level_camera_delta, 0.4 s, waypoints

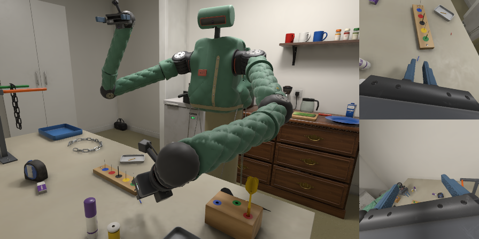R -315 -210 1027, -13 17 -98, -99 7 15, 110. L -86 332 510, -41 69 60, 82 0 57, 19. Camera 1210, 0 24 97, 100 -2 0

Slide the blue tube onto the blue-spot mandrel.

R500500501500500500500 L497513502499500500500
